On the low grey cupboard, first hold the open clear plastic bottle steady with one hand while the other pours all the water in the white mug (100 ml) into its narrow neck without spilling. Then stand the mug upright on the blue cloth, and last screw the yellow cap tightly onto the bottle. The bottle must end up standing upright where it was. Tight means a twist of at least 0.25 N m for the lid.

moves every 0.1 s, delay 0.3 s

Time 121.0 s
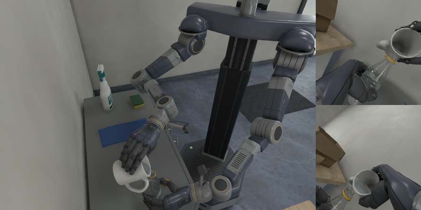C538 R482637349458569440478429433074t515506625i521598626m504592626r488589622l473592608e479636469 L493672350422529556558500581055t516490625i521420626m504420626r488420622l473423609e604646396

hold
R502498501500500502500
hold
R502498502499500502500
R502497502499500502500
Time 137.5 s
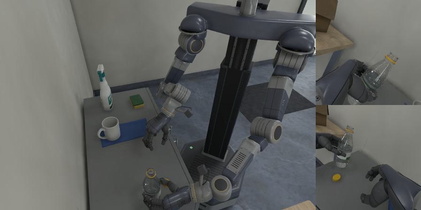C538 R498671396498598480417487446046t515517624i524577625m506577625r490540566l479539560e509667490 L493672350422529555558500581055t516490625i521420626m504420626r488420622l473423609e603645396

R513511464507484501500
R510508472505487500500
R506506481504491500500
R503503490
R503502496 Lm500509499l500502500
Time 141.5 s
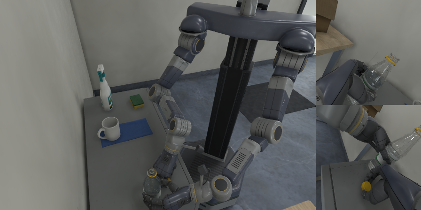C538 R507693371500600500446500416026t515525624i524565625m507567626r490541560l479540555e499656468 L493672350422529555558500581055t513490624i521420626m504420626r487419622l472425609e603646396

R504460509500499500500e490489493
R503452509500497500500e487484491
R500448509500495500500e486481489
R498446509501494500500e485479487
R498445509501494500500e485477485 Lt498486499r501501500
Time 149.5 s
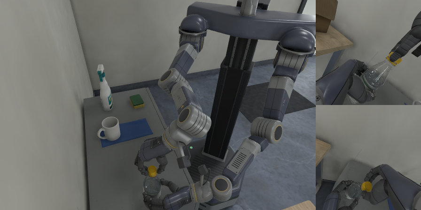C538 R493644350500600500400500505028t515524624i524565625m507568625r490543556l478542551e513610426 L493672350422529555558500581053t512488624i522420625m504419626r488419621l473425609e603645396

Ri499506500l501498505
Rr500499504l500499503
R501499502500499500500r500500502
R501497502500489500500i500499500r500500502l500500502
R501495503500477500500
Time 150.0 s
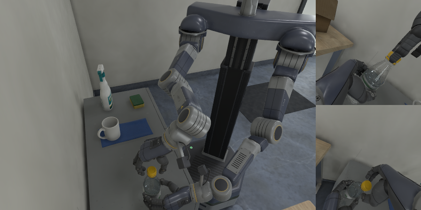C538 R493644350500600500400500505043t515518624i524576625m507575625r490540563l479540555e513610426 L493672350422529556558500581053t513488624i522420625m504419626r488419621l473425609e603646396

R499496503500467500500r500500502e468519520
R499499502500460500500l500500502e466519524
R500500501500456500500
R501499501500456500500
R501499501500456500500
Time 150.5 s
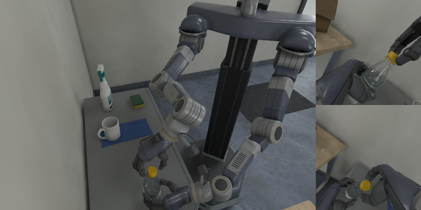C538 R493643351500600500406500465043t515518624i524575625m507575625r490540565l478540558e504617432 L493672350422529556558500581053t513488624i522420625m504419626r488419621l473425609e604646396

R501499501500456500500e482507519
R501499501500456500500
R501500501500456500500
R500500501500456499500
R500499501500456500500 Lt499480497m500510498r501502500
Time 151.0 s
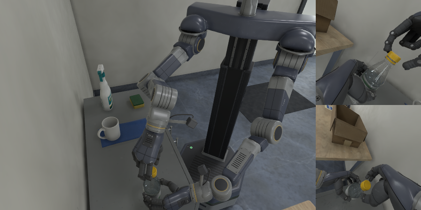C538 R494643351499600500464500407043t515518624i524575625m507575625r490540566l478540559e491625444 L493672350422529555558500581053t513488624i522420625m504419626r488419621l473425609e604646396

R501499501500456500500
R502499501500457500500
R502499501500463500500
R501499501499471500500t500504500i500496500m500496500
R501499501499484500500t500505500i500495500m500495500
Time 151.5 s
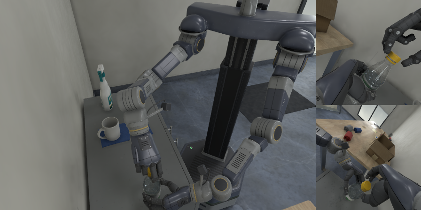C538 R493643351500600501545501411043t515518624i524575625m507575625r490540566l478540559e489621444 L493672350422529556558500581053t513488624i522420625m504419626r488419621l473425609e603646396

Rm500495500
R501500502t500504500i500495500m500495500
R501500502500500501500t500504500i500495500m500495500
Rt500504500i500495500m500495500
Rt500504500i500495500m500495500
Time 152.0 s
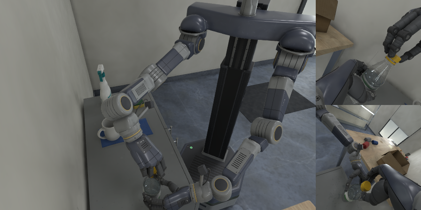C538 R493643351500600500573500432033t515522624i524571625m507570625r490540566l478540559e493610437 L493672350422529555558500581053t513488624i522420625m504419626r488419621l472425609e604646396

Rt500499500i500495500m500500499
Rt501507498i500498499m500497498
Rt502521494i499492497m499491496r500500498l501500499
Rt503532488i498487495m499485494r500500497l501500497
Rt502525493i498489497m499488496
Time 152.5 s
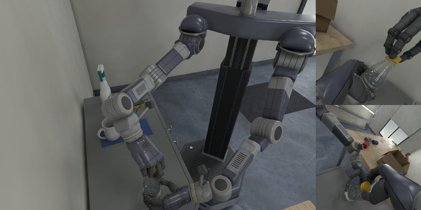C538 R493643351500600500573500432027t515524625i524564626m507567625r490540566l478540559e493611437 L493672350422529556558500581053t513488624i522420625m504419626r488419621l473425609e603646396

R502498502500502500500t502523493m500488496r500500497
R502498502500510500500r500500497l500500498
R501499501500520500500i498488496m500487495l500500498e490518515
R500499502500530500500r500500497l500501498
R501500502500537500500
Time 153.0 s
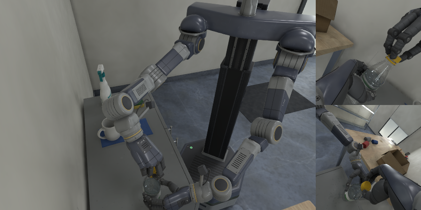C538 R493643351500600500571500430023t514527624i524565625m506566625r490540562l479540556e493611437 L493672350422529556558500581053t512488624i522420625m504419626r488419621l473425609e604646396

R502500501500540500500t503523492r500501497l500501498
R502500501500540500500t504525491l500501498
R502500501500540500500t504528489i498487495m499485494l500501498
R501500501500541500500t505531488i498485495m499483493r499501498e503501498
R501500501500541500500t505532487i497484494
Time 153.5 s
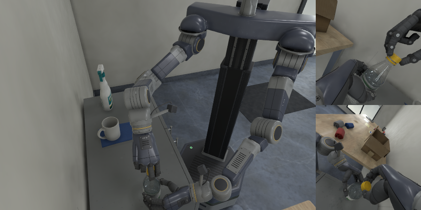C538 R493643351499600500516500401023t514527624i524564625m506566625r490541558l479541553e488623446 L493672350422529556558500581053t512488624i522420625m504419626r488419621l473425609e604646396

R501500501500540500500r499501499l500500499
R502500500500540500500r500502499
R502500500500541499500
R502500501500540499500
R501500501501539500500e525480476
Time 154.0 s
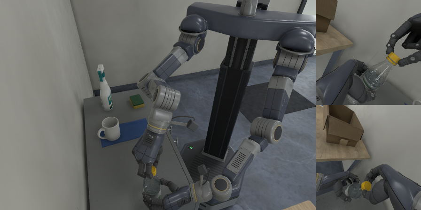C538 R493643351499600500443499418023t515528624i523565625m506566625r490542556l478542551e491624444 L493672350422529556558500581053t512488624i522420625m504419626r488419621l472425609e603646396

R501500501501534500500
R501500502500526500500
R501500502500514500500
Lt502480498
hold
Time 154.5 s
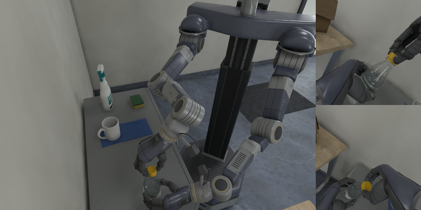C538 R493643351499600500403499475023t514528624i523564625m506566625r490543556l478542551e503617432 L493672350422529556558500581053t512488624i522420625m504419626r488419621l473425609e603646396

hold
Rt503517495i499492498m500491497
Rt500499500i500499500m500499500
Rt500499500i500502500m500501500
R501500502t500498500i500503500m500503500
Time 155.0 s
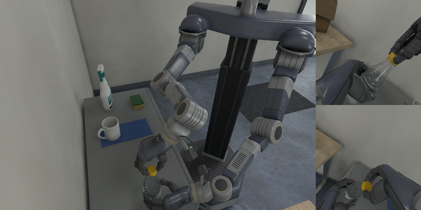C538 R493643351499600500402499482023t513528624i523564625m506566625r490543556l478542551e506615430 L493672350422529556558500581053t512488624i522421625m504420626r488419621l473425609e603646396

Rt501498500i500504500m500504500
Rt501492500i500508500m500508500r500499502l500499501
Rt502493500i500510500m500507500r500496504l501498505
Rm500504500r500499505l500499504
Rt501499500i500502500r500499503l501498504
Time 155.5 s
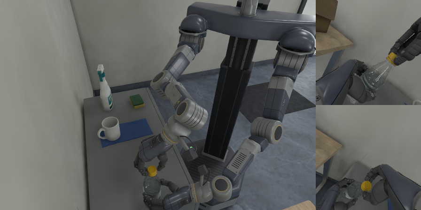C538 R494644351499600500402499482031t513524624i524568625m506570625r490543556l478542551e506615430 L493672350422529555558500581053t512488624i522421625m504420626r488419621l473425609e603646396

Rr500501504l501499504
R501498501500494500500r500500504l501499504
R500498501500483500500l500501503
R500498502500470500500r500500502l500500502
R500498502500460500500r500500502
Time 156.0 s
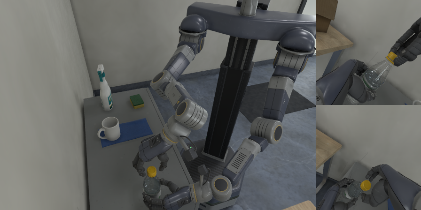C538 R494644351499600500402499481043t514518624i524576625m506576625r490541562l479539557e506615430 L493672350422529556558500581053t513488624i522420625m504420626r488419621l473425609e603646396

R500499502500460499500r500499501e475513523
R500499502500466500500r500499501
R501499501500477500500t501504500i500496500m500495500
R502499500500490500500
Rt500504500i500496500m500495500
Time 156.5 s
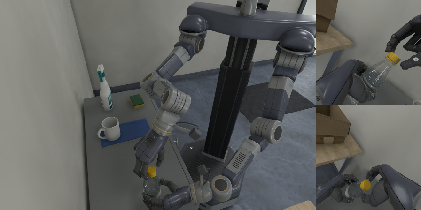C538 R493643351500600500431500427043t514518624i524576625m506576625r490541565l479539560e494622440 L493672350422529556558500581053t513488624i522420625m504420626r488419621l473425609e603646396

Rt500504500i500496500m500495500
Rm500495500
Rt500503500i500496500m500495499
Rt500503500i500496500m500500499
Rt500504500i500496500
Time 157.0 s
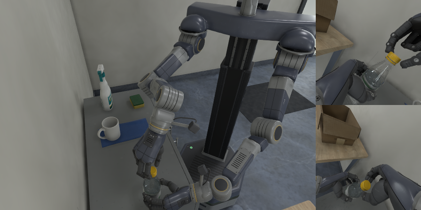C538 R494643351499600500443500418032t515523624i524570625m506569626r490540566l479539560e491624443 L493672350422529556558500581053t513488624i522420625m504420626r488419621l473425609e603646396

Rt500501500i500501500m500499500
Rt501512497i499494498m500492498r500500499l500501499
Rt502522493i498489497m500487496r500500497l501500497
Rt502523493i498488497
R501500501499505500500t502523493i498487497m499488496r500500497l501501497
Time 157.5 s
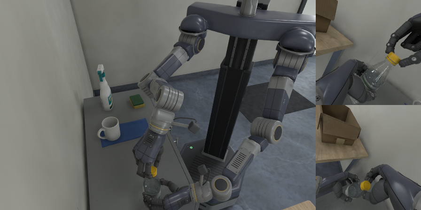C538 R494643351500600500443500418028t515526624i524569625m506568625r490540566l479539560e492624443 L493672350422529555558500581053t513488624i522421625m504420626r488419621l473425609e603646396

R501500501499514500500t502523492r500500497l501501497
R501500501500523500500t503524492m499487495
R501501501501530500500t504526491i498487496m500486495r500500497l500500498
R501501501500531500500t507529489i498486495m500484493l500500498
R501501501500527500500t510532487i498485495m500482493r500501497l500500498e517486483
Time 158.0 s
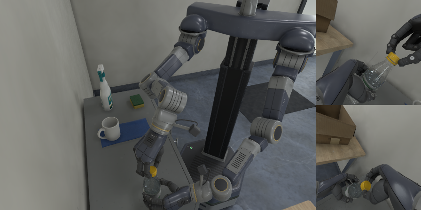C538 R493643351500600500431499427023t513528624i524566625m506566625r490540561l479540555e493623442 L493672350422529556558500581053t513488624i522421625m504420626r488419621l473425609e603646396

R501500502500519500500t512532487m499482492l500501498
Rt514532487
Rt515532487m498481492r499501498l500501499
Lt503479497r499502500
Rt516532486r500501499l500501499
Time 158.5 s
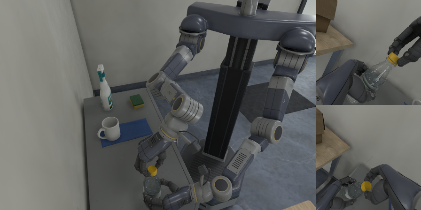C538 R494643351500600499406499465022t508529623i525564624m507567625r490541558l479540552e501618434 L493672350422529556559500581053t512488624i522421625m504420626r488419622l473425609e603645396

hold
R501500501501504500500r500502499
R501500501501510500500 Ll500502500
R501500501500514500500
R500500502500515500500t514532487i496485495
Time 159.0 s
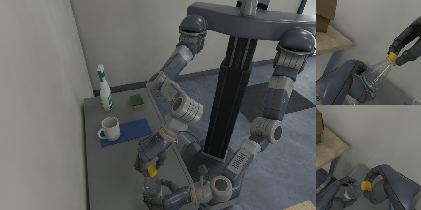C538 R494643351499600500406499465022t511529623i525565625m507567625r490542556l478542551e501618434 L493672350423529556559500581052t512487624i522421625m504420626r488419622l472424609e603645396

R500500502500512500500
hold
Rt515532486m498481491
hold
hold
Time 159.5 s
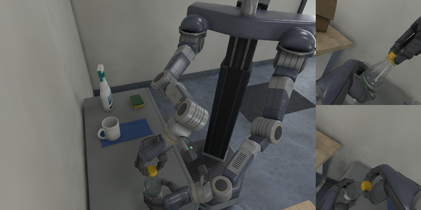C538 R494644351499600500401499485022t511529623i524565625m507567625r490543556l478542551e506615430 L493672350423529556559500581051t512487624i522422625m504420626r488419622l472424609e603645396

R500500502500507499500t516533486m500482492
R500500502500512499500 Lt504481498l501503500
R501500502500509500500
hold
hold
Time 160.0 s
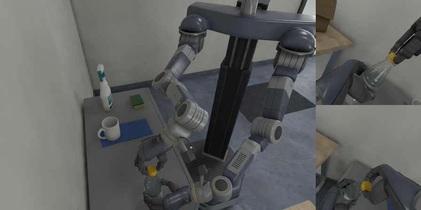C538 R494644351500600500400500491022t512528624i524565625m506566625r490543556l478542551e507614429 L493672350423529556559500581051t512487624i522422625m504420626r488419622l473424609e603645396

Rt513525491i498488496m499486494
Rt505509498i499496499m500495498
Rt500499500i500501500m500501500
Rt500498500i499502500m500502500
Rt501497500i499504500m500503500 Lt504480497i499505500m499509498
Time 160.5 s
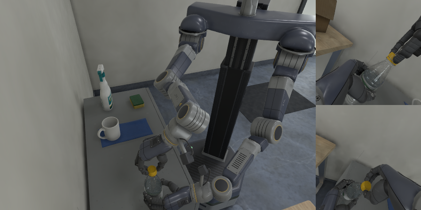C538 R494644351500600500400500495023t512528624i524565625m506567625r490543556l478542551e509613428 L493672350423529556559501581051t512487624i522422625m504421626r488419622l473424609e603645396

Rt501496500i500503500m500504500
Rt502489500i500511500m500509500r500498504l500498504
Rt503491500i500512500m500507500l500499503
Ri499507500r500498507l501498506
Rt502499500i499500500r500500504l500500503 Lt500481497i500507499r501502500l501500500
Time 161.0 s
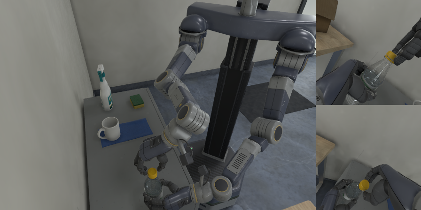C538 R494644351500600500400500496032t512524624i524570625m506571625r490543556l478542551e509613428 L493672350422529555558500581051t514487624i521421625m503421626r487420622l472425609e603646396

R501498501r500500502l500500503 Lt500486498i500505499m501507498
R501491501i500498500r500500502l500500502 Lt500495500i500502500m500502500r500501500
R500483501t500500501 Lt500501500i500499500m500499500r499499500l500499500
R495477503r500500502 Lt500502500i500497500m500498500r499497500l500498500
R488476506r500500502l501500501 Lt500502500i500496500m500497500r500496500l500496500
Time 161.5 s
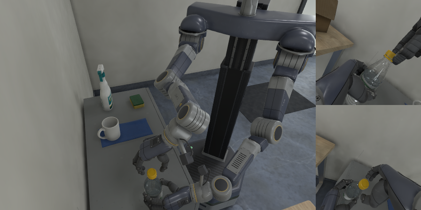C538 R494643351500600500400500496046t515516624i523578625m506577625r490541562l478540557e510613428 L493672350422529556558500581051t515487624i521421625m503421626r488420622l473425609e603646397

R477478510 Lt500503500i500496500m500496500r500495500l500495500
R469482513r500499501 Lt501510500i500489500m500488499r500489500l500486499
R467485513r500499501l500499501 Lt501519499i500482500m500482499r500485500l500481497
R472487511 Lt501518499i500487501m501484499r500485500l500483496
R480490509 Lt500510499i500493500
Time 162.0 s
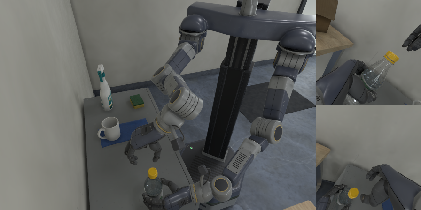C538 R486632354500600500400500496046t515516625i523577625m506577625r490541565l479540559e507607428 L493672350422529556558500581061t514492624i521416625m503416626r487415622l473420609e603646396

R487492507 Lt500501500i500498499l500495498
R494495504 Lt500497501
Li500498500
hold
L502498501
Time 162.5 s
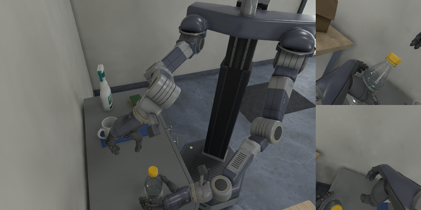C538 R474626358500600500400500496046t515516625i523577625m506577625r490540566l479539560e499605432 L493672350422529555558500581096t515510624i521400625m504398625r487398622l472400605e603646396

L508496497
L515493492e510498492
L522490487
R501499501 L527486482
L528483482
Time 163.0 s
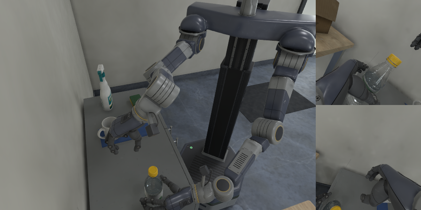C538 R473626358500600500400500496046t515516625i523577625m506577625r490540566l479539560e499605432 L495671349422529555558500581095t515508624i521399626m504398625r487398622l472399604e604646396

L527479483
L523476486
L518475489
L513479493
L509484495
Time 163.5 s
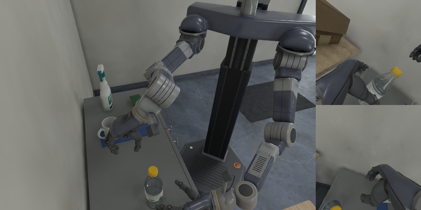C538 R474626358500600500400500496046t515516625i523577625m506577625r490540566l479539560e499605432 L509663339422529555558500582095t515508624i521399626m504398625r487398622l472399604e614645391

L505491498
hold
hold
hold
hold
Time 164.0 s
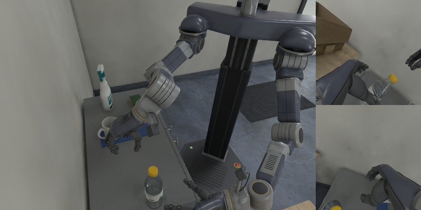C538 R474626358500600500400500496046t515516625i523577625m506577625r490540566l479539560e499605432 L514654335422529555558500581095t515508624i521399626m504398625r487398622l472399604e619643389

hold
R500499502 L500499502
hold
R500500502 L500499502
hold
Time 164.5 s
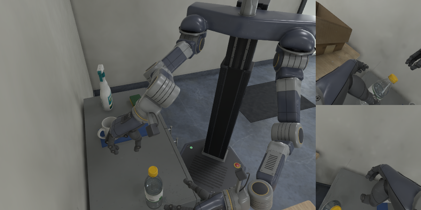C538 R474626358500600500400500496046t515516625i523577625m506577625r490540566l479539560e499605432 L514654335422529556558500581095t515508624i521399626m504398625r487398622l472399604e619643389

hold
hold
hold
hold
hold
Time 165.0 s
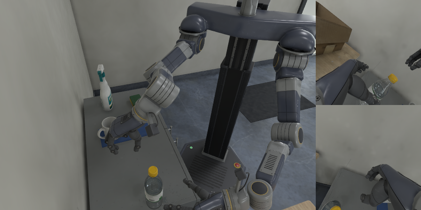C538 R473626358500600500400500496046t515516625i523577625m506577625r490540566l479539560e499605432 L514654336422529556558500581095t515508624i521399626m504398625r487398622l472399604e619643389

hold
hold
hold
hold
hold
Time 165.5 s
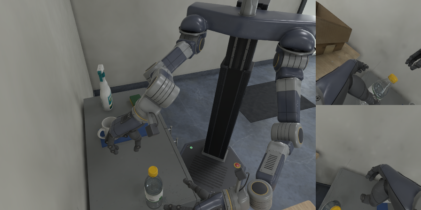C538 R473626358500600500400500496046t515516625i523577625m506577625r490540566l479539560e499605433 L514654336422529556558500581095t515508624i521399626m504398625r487398622l472399604e619643389

hold
hold
hold
hold
hold
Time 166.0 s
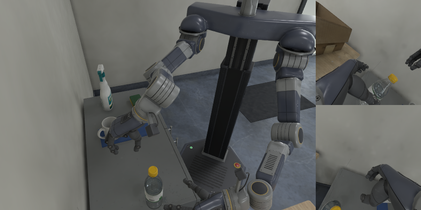C538 R473626358500600500400500496046t515516625i523577625m506577625r490540566l479539560e499605433 L514654335422529556558500581095t515508624i521399626m504398625r487398622l472399604e619643389

done
